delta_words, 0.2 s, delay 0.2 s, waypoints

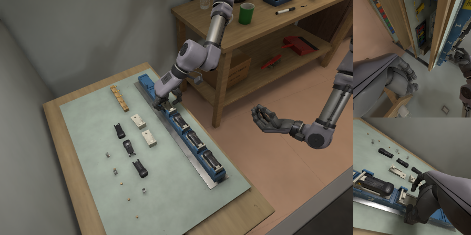R -66 641 561, 0 100 -3, -94 -1 -35, 21, tips 16 21 108, 23 71 110, 5 44 70, -11 40 63, -27 38 57. L 274 666 553, -57 -40 71, 51 -86 -8, 10, tips 15 -34 124, 22 -59 125, 5 -59 125, -12 -60 122, -31 -61 110. Base. Camera 707, -4 78 62, 100 5 0

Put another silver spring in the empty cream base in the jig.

R left 22 up 24 near 78 cw 1 close 8t500505500i500493500m500500505r500499504l500500502 L right 0 tipaway 0 close 1t500500500i500500499m500501499r500500500l499499500 B500500500
